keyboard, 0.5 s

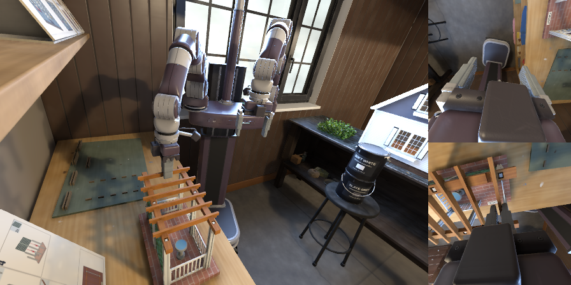R -111 391 510, 0 100 0, -46 0 89, 12. L 171 280 655, 0 100 0, -99 0 -14, 94. Base. Camera 1448, 5 46 89, 99 -11 0

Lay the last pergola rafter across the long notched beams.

R> a2 s12
